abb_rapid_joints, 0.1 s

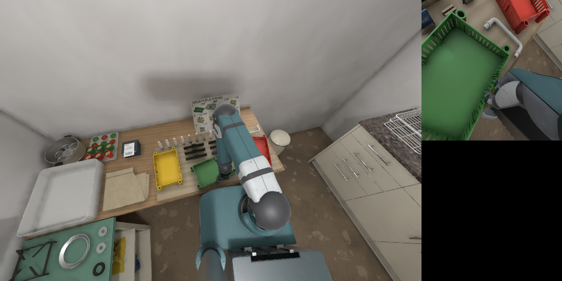R joints -15 79 119 -16 97, 317 101 71, -11 59 -80, 9 -80 -60, 0, tips 23 54 116, 21 42 64, 5 42 112. Torso joints 962. Base. Head -4 58. Camera 9 169 1080, 53 -3 -84, -6 -100 0
MoveAbsJ [-14.8,78.9,119.4,-16.0,96.8], vmax, fine, tool0;
g_MoveTo 0.0;
Set_thumb [22.6,53.5,116.3];
Set_index [20.7,42.1,63.8];
Set_middle [4.9,42.1,111.5];
Set_torso [962.4];
Set_base [0.0,0.0,0.0];
Set_head [-3.6,57.6];

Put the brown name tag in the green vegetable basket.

MoveAbsJ [-14.7,79.0,119.3,-15.9,96.6], vmax, fine, tool0;
Set_thumb [14.8,55.4,115.2];
Set_index [20.7,41.1,64.1];
Set_middle [4.9,41.3,113.0];
Set_base [0.1,0.0,0.0];
